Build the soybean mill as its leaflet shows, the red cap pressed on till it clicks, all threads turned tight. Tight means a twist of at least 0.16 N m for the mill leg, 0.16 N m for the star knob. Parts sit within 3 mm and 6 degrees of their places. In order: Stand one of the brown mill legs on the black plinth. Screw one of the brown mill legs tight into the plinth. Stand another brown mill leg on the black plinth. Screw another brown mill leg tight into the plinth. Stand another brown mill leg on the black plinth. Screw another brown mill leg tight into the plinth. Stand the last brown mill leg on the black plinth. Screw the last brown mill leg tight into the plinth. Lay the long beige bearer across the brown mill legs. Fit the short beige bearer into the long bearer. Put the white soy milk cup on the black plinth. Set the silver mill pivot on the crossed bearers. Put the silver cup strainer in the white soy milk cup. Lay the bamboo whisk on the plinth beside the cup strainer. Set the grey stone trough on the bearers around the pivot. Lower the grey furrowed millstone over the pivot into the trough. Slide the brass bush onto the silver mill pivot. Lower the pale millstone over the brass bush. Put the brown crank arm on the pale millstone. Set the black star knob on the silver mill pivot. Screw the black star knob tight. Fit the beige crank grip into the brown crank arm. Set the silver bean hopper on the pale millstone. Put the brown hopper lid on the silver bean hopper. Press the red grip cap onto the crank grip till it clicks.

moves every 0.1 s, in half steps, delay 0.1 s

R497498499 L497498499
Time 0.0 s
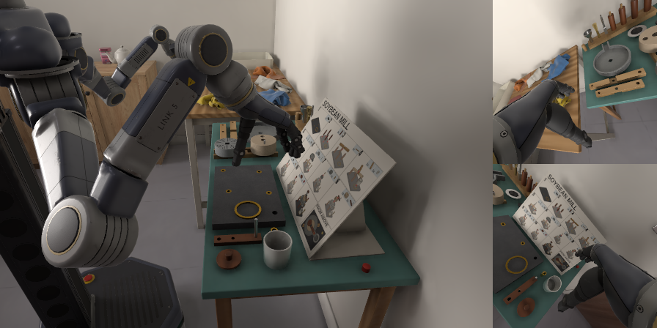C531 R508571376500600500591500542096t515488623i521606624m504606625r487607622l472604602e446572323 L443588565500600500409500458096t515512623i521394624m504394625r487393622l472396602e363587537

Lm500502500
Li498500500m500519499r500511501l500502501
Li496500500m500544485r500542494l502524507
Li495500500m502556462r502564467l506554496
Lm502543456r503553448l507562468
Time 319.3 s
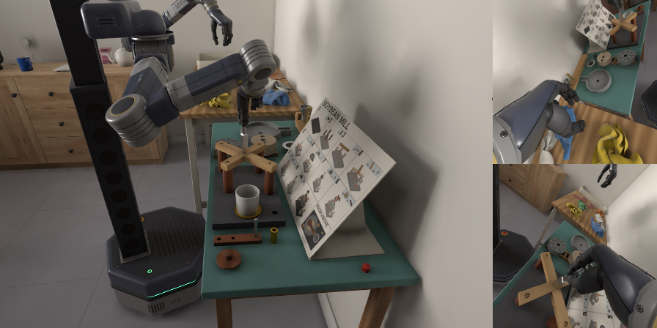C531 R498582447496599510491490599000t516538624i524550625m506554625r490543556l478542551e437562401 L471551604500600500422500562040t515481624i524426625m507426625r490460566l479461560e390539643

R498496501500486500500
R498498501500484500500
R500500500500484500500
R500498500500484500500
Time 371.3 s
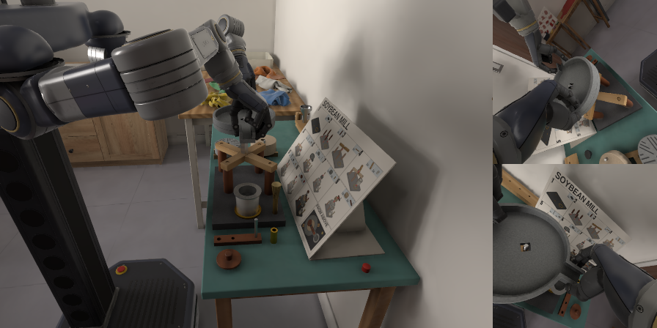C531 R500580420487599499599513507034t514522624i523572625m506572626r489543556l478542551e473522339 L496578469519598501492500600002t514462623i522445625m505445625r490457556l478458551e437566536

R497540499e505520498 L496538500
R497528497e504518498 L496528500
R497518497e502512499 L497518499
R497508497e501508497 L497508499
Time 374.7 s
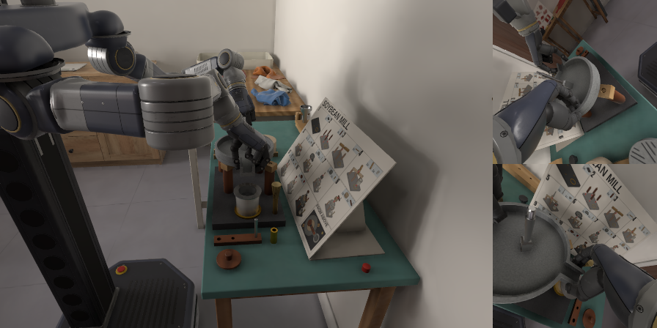C531 R500603420487599499599513507034t514522624i523572625m506572626r489543556l478542551e476534340 L496601469520598502492500600002t514462624i522446625m506445625r490457556l478458551e428580532

R497496499t500499500i500501500m500501500 Lt500501500i500499500m500499500
Rt500498500i499502500m500502500 L498498501500502500500t500502500i499498500m501498500
Rt500497500i499503500m500503500 Lt500503500i500496500m500497500
Rt500496500i500504500m500504500 L497498499500498500500t500503500i500496500m500496500
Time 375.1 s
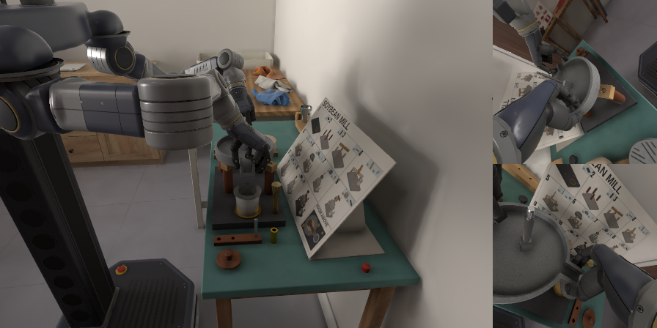C531 R500603420487599499599513507038t514521624i524573626m506573626r489543556l478542551e476534340 L496601469520598502492500600005t514464624i523444625m506444626r490457556l478458551e428580532

Rt500490500i500509500m500508499r500498503l501498502 Lt501508500i500491500m500490499r500502503l500502503
R497498499t500493500i500506500m500506499r500499503l500499503 L497498499500502500500t501506500i501492500m500492500r500503504l500501503
Ri500503500m500503499r500498507l501498506 Li501495500m500495500r500502506l501502506
Rt501500500r500500504 Ll500501503
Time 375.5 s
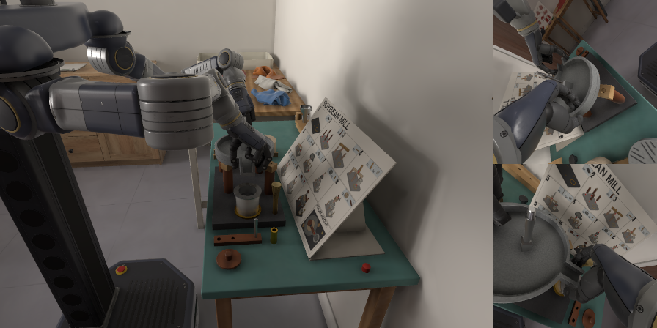C531 R500603420487599499599513507053t514512624i523581626m506581626r490542558l478540553e476534340 L496601469520598501493500600020t514471624i523436625m506435625r490459559l478459553e428581532

Rr500499503l500500503 Lr500500503
Rr500500502l500500502 Lr500500502l500500502
Lr500500502
Rr500500502l501499502 Lr500500502
R498498496r500500502l501500501 Lr500500502l500500502
Rl501500501 L498498496r500500502
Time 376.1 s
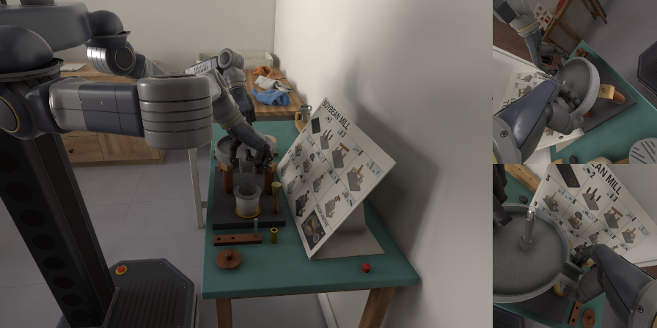C531 R500603420487599499599513507054t515512624i523581626m506581625r490541564l478539559e476534340 L496601469520598501493500600023t515472624i523434625m506434625r490460564l478460558e428580532

hold
Rr500499501 Ll501501501
hold
hold
L497486499
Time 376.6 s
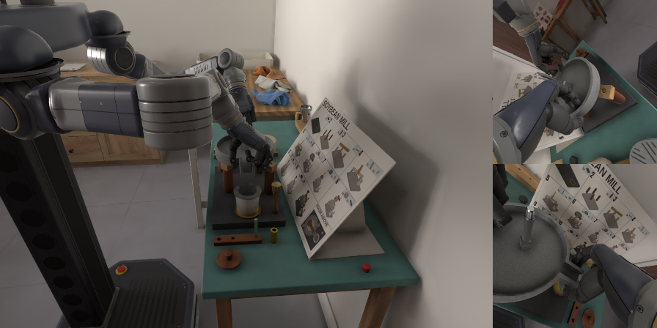C531 R500603419487599499599513507054t515512624i523581626m506581625r490540566l479539560e476534340 L496601469520598501493500600023t515472624i523434625m506434625r490460566l479461560e428580532

L497470499
L497454499e517470510
L497442499
L499430498
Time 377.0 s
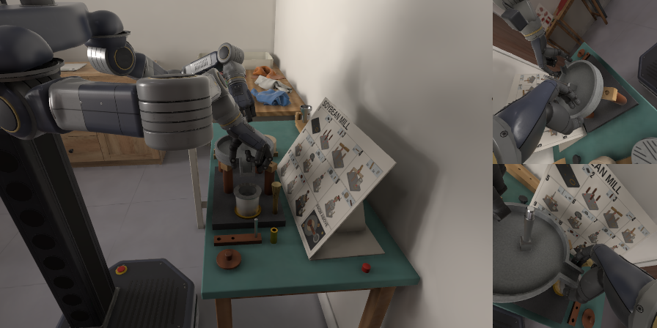C531 R500603419487599499599513507054t515512624i523581626m506581625r490540566l479539560e476534340 L496595469520598501493500600023t515472624i523434625m506434625r490460566l479461560e430577534

L499426498
L497436499
L497450499e518464505
L498464501
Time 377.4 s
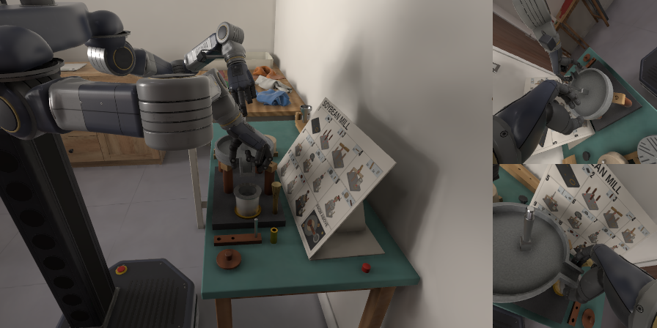C531 R500603419487599499599513507054t515512624i523581626m506581625r490540566l479539560e476534340 L496580469520598501493500600023t515472624i523434625m506434625r490460566l479461560e436569535

L498478501
L499490498
L499496498
hold
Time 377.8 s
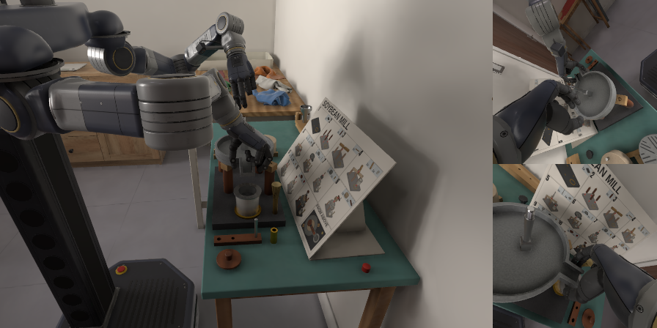C531 R500603419487599499599513507054t515512624i523581626m506581625r490540566l479539560e476534340 L496575469520598501493500600023t515472624i523434625m506434625r490460566l479461560e437565536

hold
Lt500502501i500496501m500499500
R497500499 Lt500517503i501480501m500489501r500501505l500500501
Lt500540498i500457494m500469499r498491529l500500515
Lt500554486i498449486m499448489r496457547l497480540
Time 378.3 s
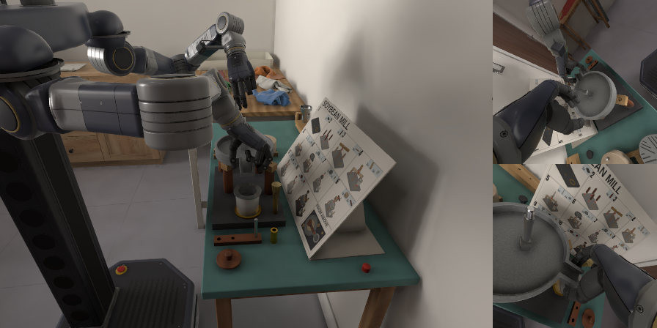C531 R500603419487599499599513507054t515512624i523581626m506581625r490540566l479539560e476534340 L496575469520598501493500600040t515481626i524423627m506428626r490461569l479461561e437565536

Lt501546482i497458483m498452485r494419536l492438539
Lt500529482m498465483r496424514l489416509
Lt500512490i499488492m499483490r502448492l490433486
Lr503480491l498468479
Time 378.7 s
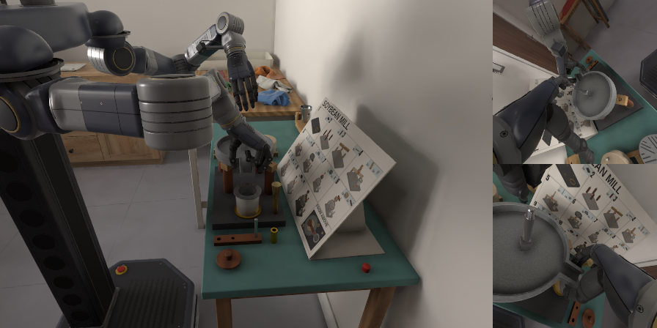C531 R500603419487599499599513507054t515512624i523581626m506581625r490540566l479539560e476534340 L496575469520598501493500600096t515534609i521374610m504374611r485383612l470393599e437565536

Lt500502499r502491494l501493493
R497488499 L494504507501496502500t500494506i500509508m500509508r501509507l505508508
R497468499 L487512521500490504500t500488510i500512510m500512510r500511509l503508509
R498448486502496499500e486470478 L480528539499482507500i500513510m500513510r500511509l502508508
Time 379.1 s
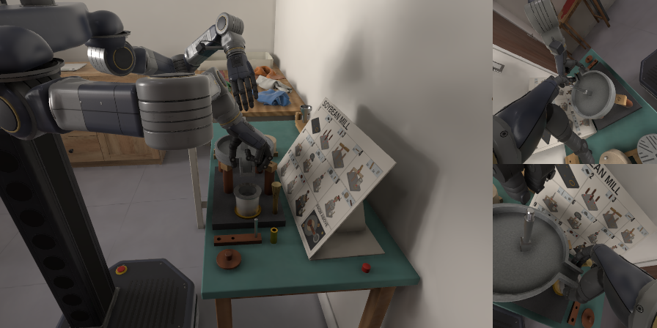C531 R500601419487599499599513507054t515512624i523581626m506581625r490540566l479539560e476534340 L495576470519598502491500600096t515533609i521374611m504374612r487375609l471381590e437565536

R498432466502488499500 L473546553499476507500t500491506m500509506r500506505l501504504
R496426441501478497500 L468562562498470510500t500494503i500507504m500506503r500504503l500505504
R496430417500468496500 L467572569497466512500t500496502m500504503r500504503
R499434402500462496500e411508393 L466580572497466512500t500496502r500503502e411550497
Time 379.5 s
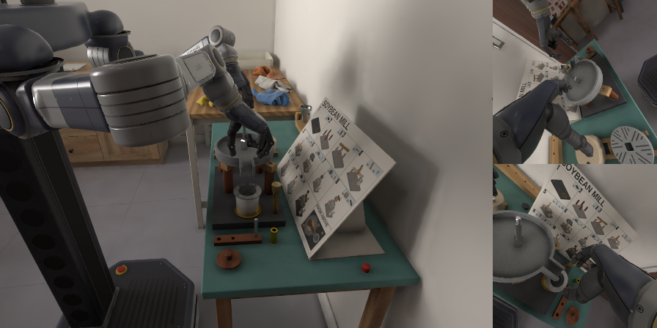C531 R500587410489599498597511520054t515512624i523581626m506581625r490540566l479539560e470527330 L489588483511599503471500596096t515522618i521386619m504385620r488384617l472388597e424573538

R498438396501460497500e403522398 L467584569497468512500t500499501i500503501m500502501l500501501e413546490
R495442395503460497500e399530415 L470582561496472511500t500490503i500509503m500506501
R498442396502458495500e401532430 L476576550497478508500t500502499i500499500m500501500
R500442395502458495500 L483566536498484505500t500501500i500497500m500499500
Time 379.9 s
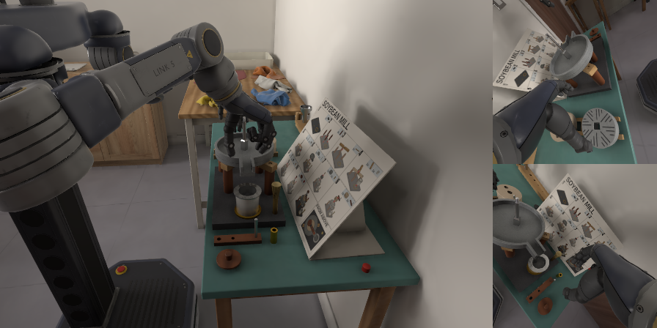C531 R500575390493600497589508544053t515512624i523581626m506581625r490540566l479539560e448530308 L483604496503600501451500587096t515518620i521391621m504388622r488387618l472389598e404585536

R499444393503458497500 L490554522500490504500t500504499i500495498
R497444394503458497500 L496540511
R497444394501458497500e466520487 L497528503e498504495
R498450405501462497500e482506493 L498516501e495506493
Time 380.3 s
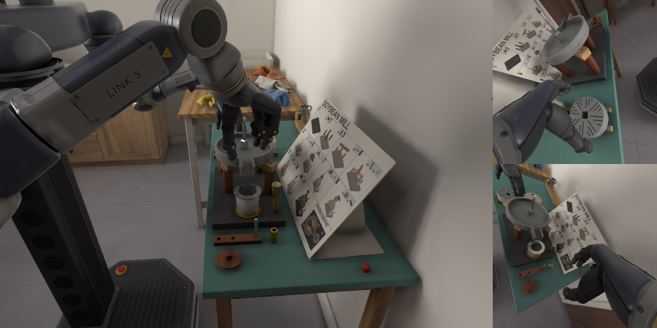C531 R500560364498600499568502573053t515512624i523581626m506581625r490540566l479539560e432539299 L481617502500600500444499583096t515519620i521388621m504388622r488387618l472390598e397591531

R497458423502468499500e495502498 L498508501e498506495
R497468444502476499500e504498500 L498504501e499504498
R499480463500484500500
R498490481498492501500
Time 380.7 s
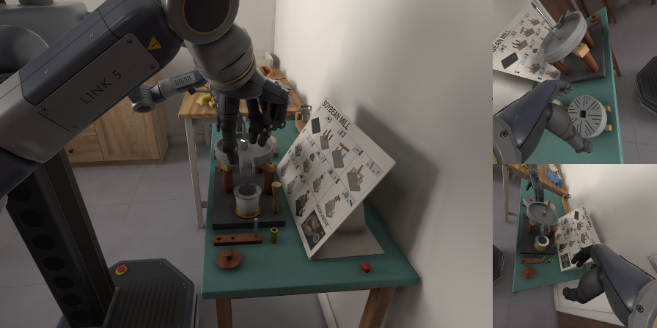C531 R500552348500600501551499586053t515512624i523581626m506581625r490540566l479539560e429541298 L481619502500600501444499583096t515519620i521388620m504388622r488387618l472390598e397592530

R498494495
hold
R498500501
hold
hold
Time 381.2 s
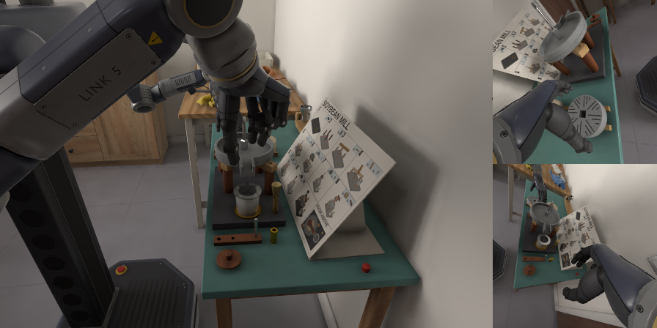C531 R500551347500600500549500587053t515512624i523581626m506581625r490540566l479539560e429540298 L481619502500600501444499583096t515519620i521388620m504388622r488387618l472390598e397592530

L497508499
L497518499
L498528501
L498532501
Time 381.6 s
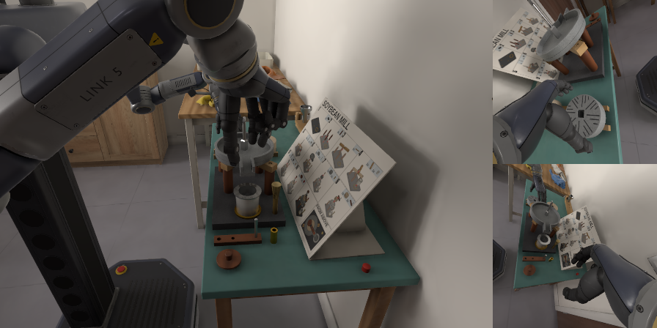C531 R500551347500600500549500587053t515512624i523581626m506581625r490540566l479539560e430540298 L481622502500600501444499583096t515519620i521388620m504388622r488387618l472390598e396593529

L497528499
L498518501
L498510501
L498504501
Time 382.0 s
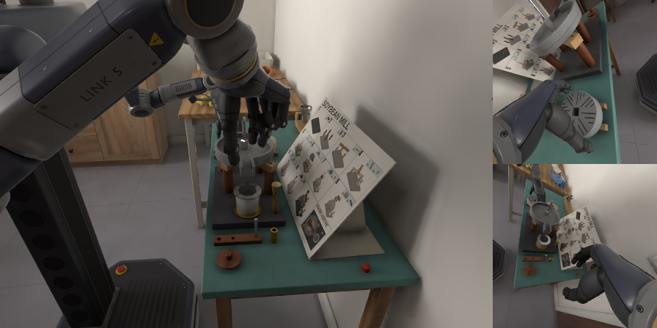C531 R500551347500600500549500587053t515512624i523581626m506581625r490540566l479539560e430540298 L481628502500600501444499583096t515519620i521388620m504388622r488387618l472390598e395595527

hold
hold
Lt500496503i500502502m500504503r500505503l500508505
L498500501t500495503i500503502m500505503r500506503
Lt500494503i500504503m500506503r500506503
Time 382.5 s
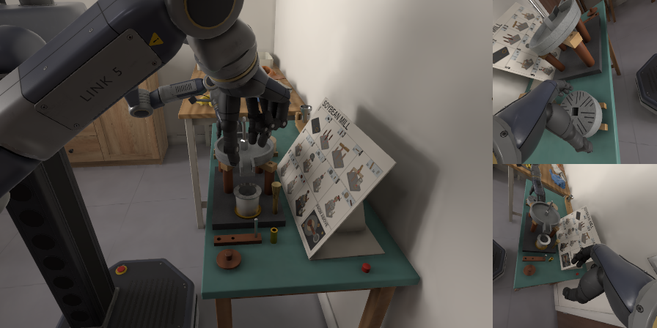C531 R500551347500600500549500587053t515512624i523581626m506581625r490540566l479539560e430540298 L481628502500600501444499583096t515518621i521388621m504389623r488389620l472393601e395595527

Lt500492503i500506503m500507501r500506501
L499500498i500506502m500506500r500505500
Li500506502m500505500r500505500
Lt500501500i500504501m500505500r500505500l500496498
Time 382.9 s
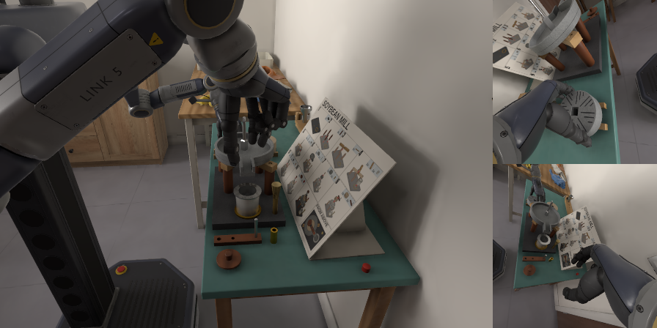C531 R500551347500600500549500587053t515512624i523581626m506581625r490540566l479539560e430540298 L481628502500600501444499583096t515511623i521396625m504397625r488397621l472397603e395595527

Li500506501m500506500r500505500
Lt500493502i500506502m500502501r500505500
Lt501473505i500513503m500505501l500501501
Lt501456504i499520503m500509501r500502500l500503502
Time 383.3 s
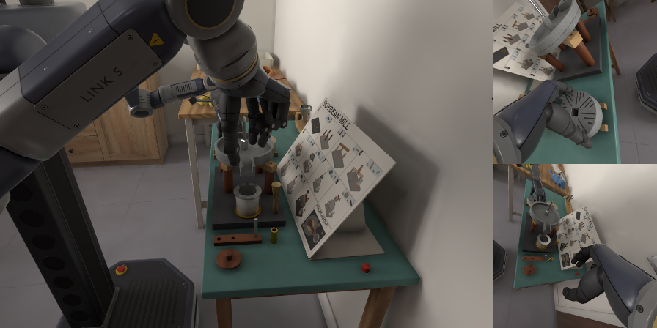C531 R500551347500600500549500587053t515512624i523581626m506581625r490540566l479539560e430540298 L481628501500600501444499583096t515512623i521399626m504400625r488403621l472394601e395595527

Lt502452502i499524503m500512500
Lt502452501i499526501m500515499r500503500
Lr500507501l500502501
L500502500m500515500
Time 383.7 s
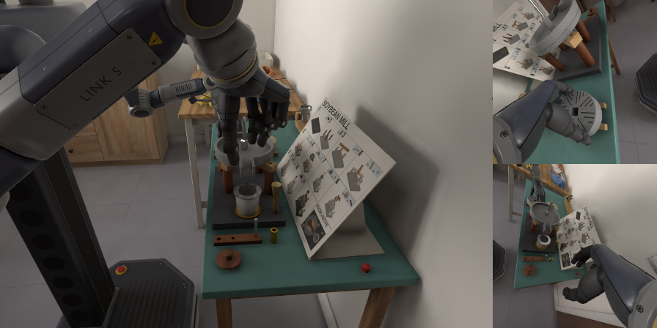C531 R500551347500600500549500587053t515512624i523581626m506581625r490540566l479539560e430540298 L480628502500600501444499583094t515509624i521400625m504399625r488403621l472397603e395595527

L498502501r500507501
Lt501453501l500498499
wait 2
L498500501l501501500
L498496501
L499486498497500499500
L499474498t500454501m501515500l500498499
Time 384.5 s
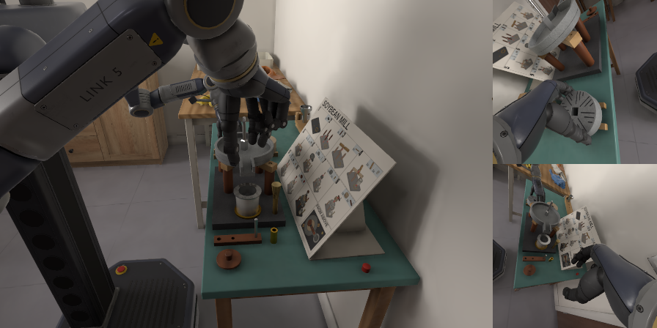C531 R500551347500600500549500587053t515512624i523581626m506581625r490540566l479539560e430540298 L480628502499600502445498583094t515508624i521400625m504399625r487404622l472397603e395595527

L498454496e509480520
L499434494499502498500
L502412484500508500500
L506400473500512500500
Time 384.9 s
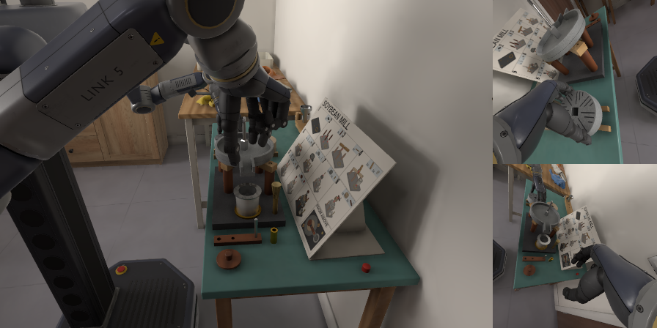C531 R500551347500600500549500587053t515512624i523581626m506581625r490540566l479539560e429540298 L481620501500600500445500584094t515508624i521400625m504399625r487405622l472395602e397592530

L510400463500514500500
L513404455500518500500e564446531
L514408448500520500500e573438527
L516412443500522500500e580440517
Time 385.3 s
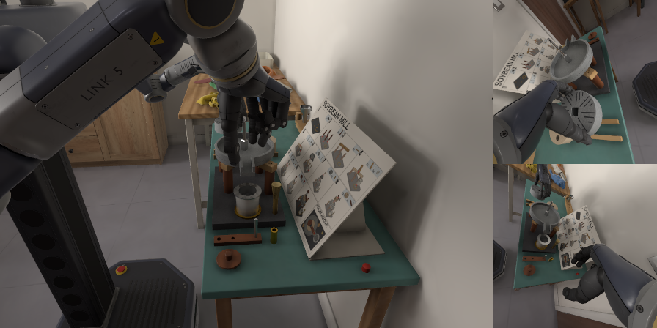C531 R500551347500600500549500587053t515512624i523581626m506581625r490540566l479539560e429540298 L483601495500600501453499588094t515508624i521400625m504399625r487405622l472395602e409582537

L518416437497526499500e585446504
L519418435497528499500e589446494
L519420433500528500500e588440487
L519422433500528500500t498454501i498526502r502506500e587438479
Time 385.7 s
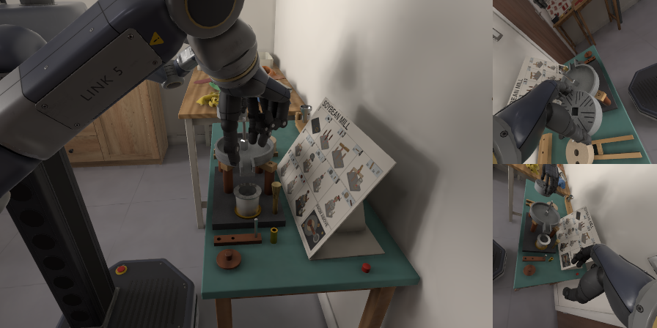C531 R500551347500600500549500587053t515512624i523581626m506581625r490540566l479539560e429540298 L487583482500600500471500596094t515508624i521400625m504399625r487405622l472395602e427569539

L520422432499526498500e583438470
L520424430500528500500e581442460
L520430426500530500500e581442447
L521444423500532500500e576450438
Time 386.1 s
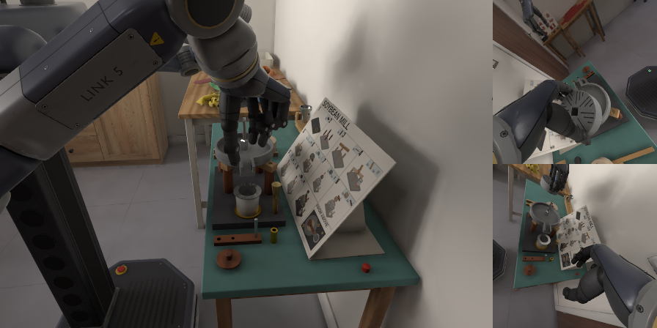C531 R500551347500600500549500587053t515512624i523581626m506581625r490540566l479539560e429540298 L492564464500600500494500600094t514508624i521400625m504399625r488404622l472395602e446555532

L520478430499528498500e557472445
L513514446499522498500e536496458
L507532471500512500500e515518478
L500536491500504500500t501454501e501526493
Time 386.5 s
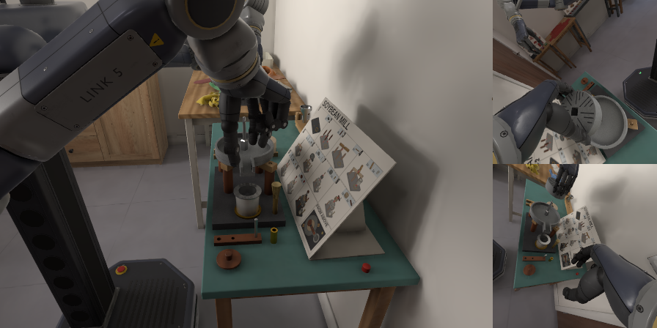C531 R500551346500600500549500587053t515512624i523581626m506581625r490540566l479539560e429540298 L497560449500600500516500599094t514508624i521400625m504399625r488404621l472395602e459549521

L498526501e495520502
L496516502e495508504
L496506502
L498500501
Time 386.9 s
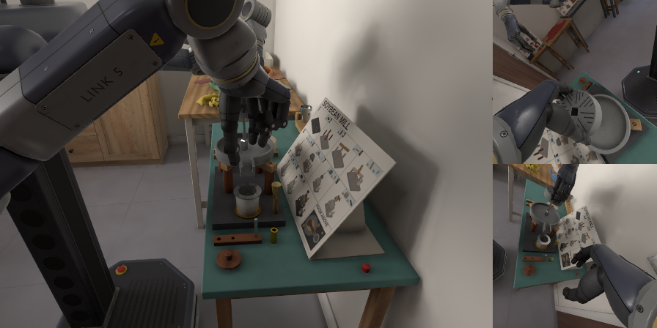C531 R500551347500600500549500587053t515512624i523581626m506581625r490540566l479539560e429540298 L498567448500600500517500598094t514508624i521400625m504399625r488404621l472395602e459553520

L498498501
hold
hold
hold
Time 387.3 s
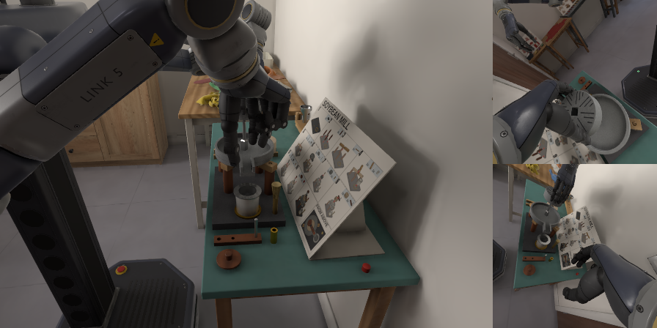C531 R500551347500600500549500587053t515512624i523581626m506581625r490540566l479539560e429540298 L498568448500600500517500598094t514508624i521400625m504399625r488404621l472395602e459553520

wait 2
L496494502
Lt502455501r500507501
hold
L496494502
hold
L496496502499502498500
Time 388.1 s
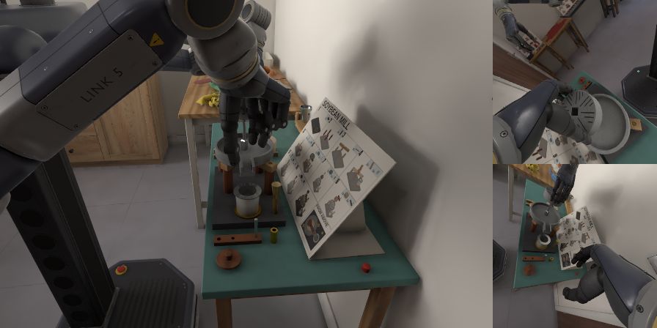C531 R500551347500600500549500587053t515512624i523581626m506581625r490540566l479539560e429540298 L498568448500600500517500598094t515508624i521400625m504399625r487405622l472395602e459553520

L495500502499502494500
L493506503502502490500t499455501m501516500r501505500
L493516503
L496526502501502497500
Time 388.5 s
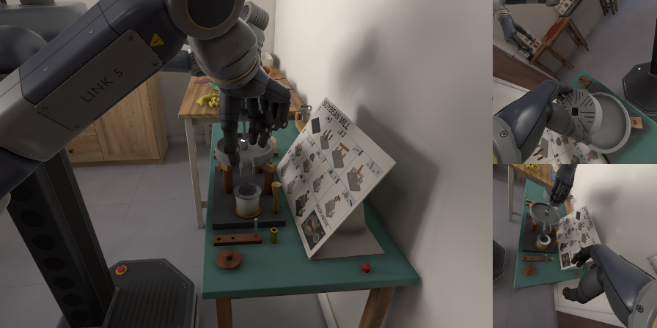C531 R500551347500600500549500587053t515512624i523581626m506581625r490540566l479539560e429540298 L497569448504600501519498598094t516508624i521400625m504399625r487405622l472395602e458555521

L498540501
L498548501
L496546502e487524506
L496538502t498456501r501506501
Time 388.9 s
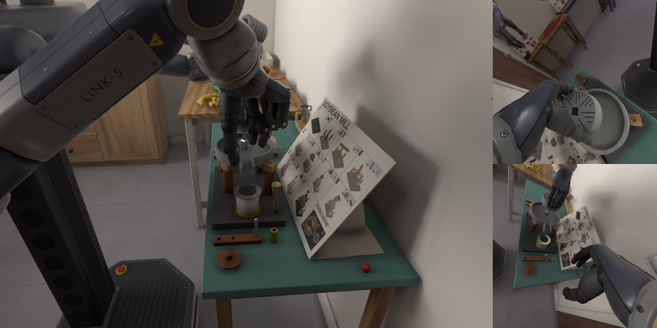C531 R500551347500600500549500587053t515512624i523581626m506581625r490540566l479539560e429540298 L497579448505600502519498598094t516508624i521400625m504399625r487404622l472395602e456561522

L496526502
L496516502
L498506501
L498502501
